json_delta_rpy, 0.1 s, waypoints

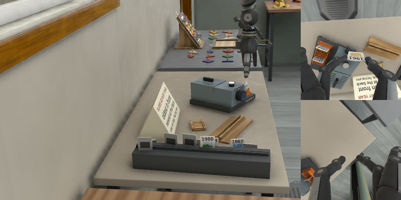R 350 -412 191, 0 0 -100, -72 -70 0, 27, tips 0 -23 145, 23 99 132, 0 21 147, -23 103 129. L 359 99 177, 2 7 -100, 14 99 7, 44, tips 0 45 144, 23 -103 128, 0 -16 146, -23 -103 128. Base. Camera 428 1895 702, 19 -92 -34, -98 -18 -6

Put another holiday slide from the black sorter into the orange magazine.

{"right": {"position": {"x": 0.1, "y": 0.7, "z": 0.6}, "rotation": {"roll": 0.2, "pitch": 0.0, "yaw": 0.0}, "thumb": {"thumb_x": 0.0, "thumb_y": -0.1, "thumb_z": 0.0}, "index": {"index_x": 0.0, "index_y": 1.6, "index_z": -1.9}, "middle": {"middle_x": 0.0, "middle_y": 0.8, "middle_z": -0.1}, "ring": {"ring_x": 0.0, "ring_y": 0.1, "ring_z": -0.1}}, "left": {"position": {"x": 3.2, "y": -87.5, "z": -0.1}, "rotation": {"roll": 1.4, "pitch": 0.2, "yaw": -14.1}, "grip": 0.23, "thumb": {"thumb_x": 0.0, "thumb_y": -5.1, "thumb_z": 0.1}, "index": {"index_x": 0.0, "index_y": -0.5, "index_z": 0.0}, "middle": {"middle_x": 0.0, "middle_y": 6.9, "middle_z": -1.9}, "ring": {"ring_x": 0.0, "ring_y": 0.0, "ring_z": -0.1}}, "base": {"forward": 0.8, "left": 0.2, "turn_left": 0.0}}
